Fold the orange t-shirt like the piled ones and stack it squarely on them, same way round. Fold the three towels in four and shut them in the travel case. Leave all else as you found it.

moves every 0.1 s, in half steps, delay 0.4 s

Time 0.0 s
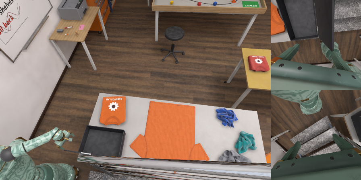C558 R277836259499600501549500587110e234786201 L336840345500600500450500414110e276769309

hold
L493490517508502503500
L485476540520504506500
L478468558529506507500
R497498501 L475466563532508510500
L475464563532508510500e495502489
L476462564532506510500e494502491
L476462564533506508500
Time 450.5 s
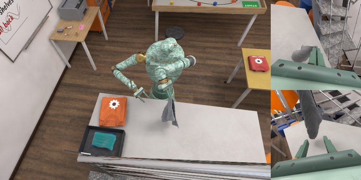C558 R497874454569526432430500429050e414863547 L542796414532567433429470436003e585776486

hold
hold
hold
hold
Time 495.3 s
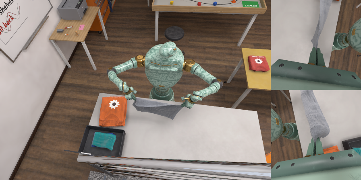C558 R471853445541591492481500402004e414827509 L573852425459591508519500598003e651827462

hold
hold
hold
hold
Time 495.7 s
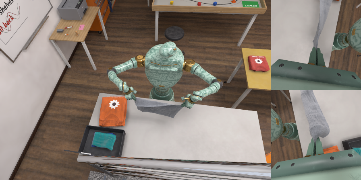C558 R471853445541591492481500402004e414827509 L573852425459591508519500598003e651827462

R499500502 L503500499
R496500502 L506500499
R493498503 L507498500
R493498503 L507498500
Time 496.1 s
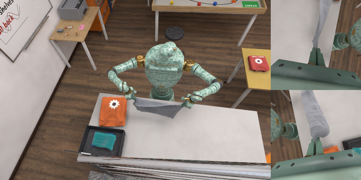C558 R471853445541591492481500402004e414827509 L573852425459591508519500598003e651827462

hold
hold
hold
hold
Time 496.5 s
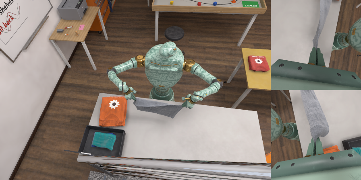C558 R470853446542591492481500402004e414827510 L574852425459591508519500598003e651828463

hold
hold
hold
hold
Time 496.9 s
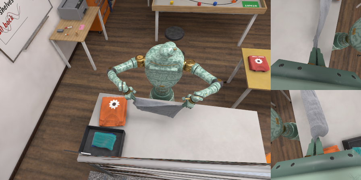C558 R470853446541591492481500402004e414827510 L575852425459591508519500598003e651828463

hold
hold
hold
hold
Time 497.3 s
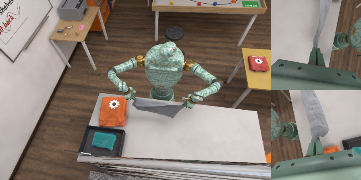C558 R470853446541591492481500402004e414827510 L575852425459591508519500598003e651828463

hold
hold
hold
hold
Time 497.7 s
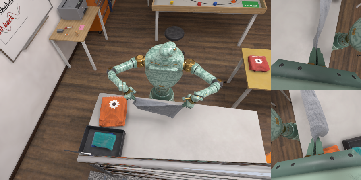C558 R470853446541591492481500402004e414827510 L575852425459591508519500598003e651828463

hold
hold
hold
hold
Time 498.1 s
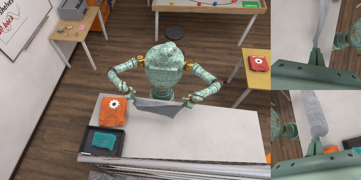C558 R470853446541591492481500402004e414827510 L575852425459591508519500598003e651828463

hold
hold
hold
hold
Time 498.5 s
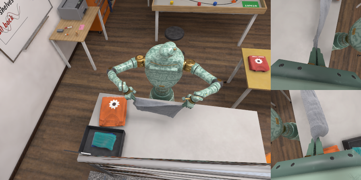C558 R470853446541591492481500402004e414827510 L575852425459591508519500598003e651828463

hold
hold
hold
hold
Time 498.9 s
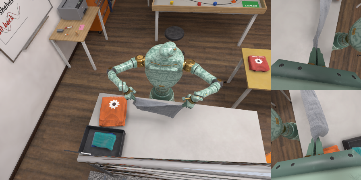C558 R470853446541591492481500402004e414827510 L575852425459591508519500598003e651828463

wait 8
R500504507502500511500 L502504508498500499500
R502508516504500522500 L504508515
R502510518505500528500 L505510518499502497500
R502510518505500528500 L505508518499502497500
R502510518505498525500 L502510518499500494500
R502510518505498525500 L503510517
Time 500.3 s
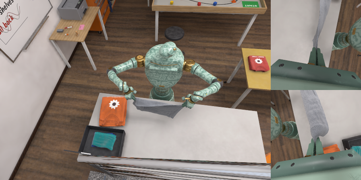C558 R470853446537593492480500402004e414827510 L575853426459591508519500598003e652828463

R502510518505500528500 L505508518499502497500
R503510517505500528500 L505508518499502497500
R503510517504498527500 L502510518499500497500
R500510517505500525500 L502510518499500497500
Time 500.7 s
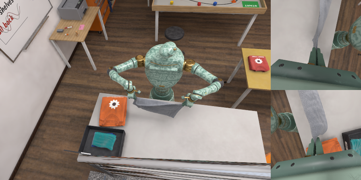C558 R470856450518598496481500402004e416822507 L576855429462592507519500598003e653828465

R501510520507500526500 L503510517501500496500
R502510518505500528500 L505510518
R503510517505500528500 L503510517499502497500
R502510516505500525500 L503508517498502496500
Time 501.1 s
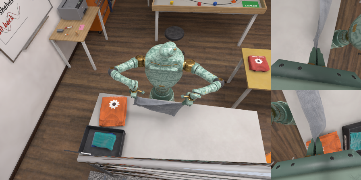C558 R471858454498600500481499402004e419818503 L576858433463593507519500598003e655829466

R501506510502498516500 L502506511
R499502504501498506500
hold
hold
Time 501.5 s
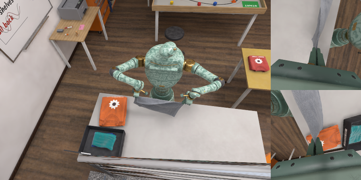C558 R471861457479598504480500402004e424813499 L577860436466594507519500598003e656829467

hold
L499498502500500500500
hold
hold
